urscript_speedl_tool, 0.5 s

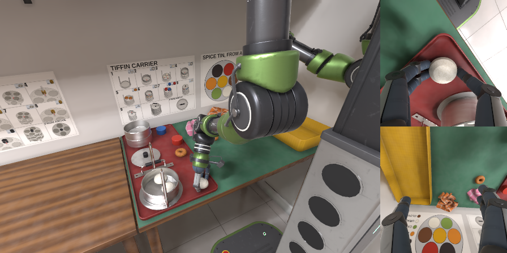R 354 266 858, -7 98 16, -84 3 -55, 126, tips 0 -75 146, 12 74 147, -12 74 147. L 23 549 499, 0 100 0, -36 0 -93, 49, tips 0 33 145, 12 -33 147, -12 -33 146. Base. Camera 570, -2 50 87, 100 4 0

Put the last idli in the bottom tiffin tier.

speedl(in_tool([0.000, 0.000, 0.000, 0.00, 0.00, 0.00]), a=5) # right
rq_move(0) # right
set_thumb([0.000, 0.000, 0.000]) # right
set_index([0.000, 0.000, 0.000]) # right
set_middle([0.000, 0.000, 0.000]) # right
speedl(in_tool([-0.045, 0.008, -0.093, 0.01, -0.01, -0.09]), a=5) # left
rq_move(187) # left
set_thumb([0.000, 0.000, 0.000]) # left
set_index([0.000, 0.000, 0.000]) # left
set_middle([0.000, 0.000, 0.000]) # left
set_base([0.000, 0.000, 0.000])
